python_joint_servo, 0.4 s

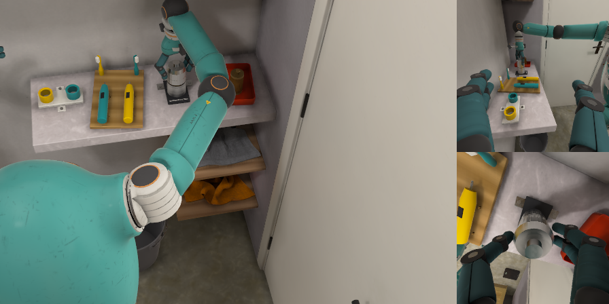R joints 94 51 -61 59 -95 96 -97, 624 -265 98, 1 0 -100, 56 -83 0, 61, tips 0 -40 145, 12 39 146, -12 39 146. L joints 40 39 16 95 -62 88 -147, 481 208 215, 10 -99 -7, -99 -9 -6, 126, tips 0 75 145, 12 -74 147, -12 -74 147. Torso joints 453. Base. Camera -618 -320 1357, 60 -6 -80, -2 -100 6
right.servo_j([1.635, 0.886, -1.071, 1.025, -1.657, 1.674, -1.686])
right.gripper.move(0.061)
right.move_thumb(0.000, -0.040, 0.145)
right.move_index(0.012, 0.039, 0.146)
right.move_middle(-0.012, 0.039, 0.146)
left.servo_j([0.695, 0.676, 0.284, 1.652, -1.085, 1.532, -2.562])
left.gripper.move(0.126)
left.move_thumb(0.000, 0.075, 0.145)
left.move_index(0.012, -0.074, 0.147)
left.move_middle(-0.012, -0.074, 0.147)
torso.move(0.453)
base.move(0.000, 0.000, 0.000)

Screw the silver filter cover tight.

right.servo_j([1.642, 0.886, -1.085, 1.017, -1.644, 1.671, -2.234])
right.gripper.move(0.046)
right.move_thumb(0.000, -0.030, 0.144)
right.move_index(0.012, 0.032, 0.146)
right.move_middle(-0.012, 0.031, 0.145)
